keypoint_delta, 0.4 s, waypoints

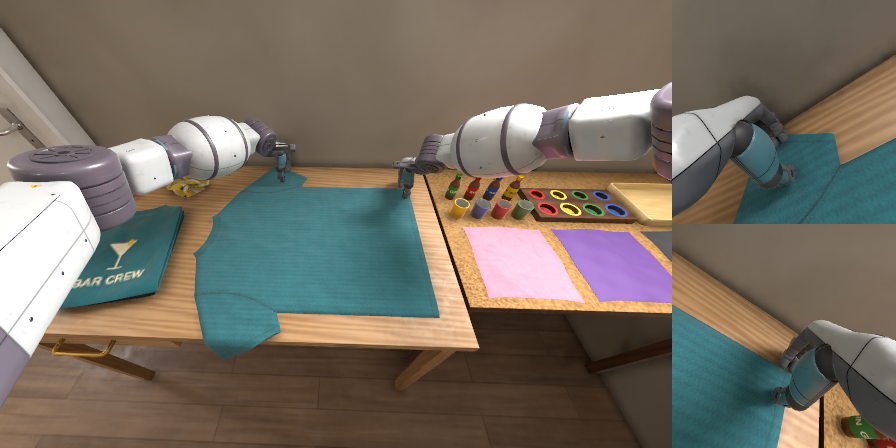R 257 604 709, 0 100 0, 4 0 100, 38, tips 21 29 153, 30 87 155, 6 88 154. L -208 601 801, 0 100 0, -4 0 -100, 44, tips 21 -26 153, 30 -90 154, 6 -91 154. Base. Head 0 49. Camera 1425, 0 75 66, 100 0 0

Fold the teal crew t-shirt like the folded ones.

R500504500500499505500499496t500500499i500500500m500500500 L500503500500501501500500501t500500500i500500500m500499500 B500500500
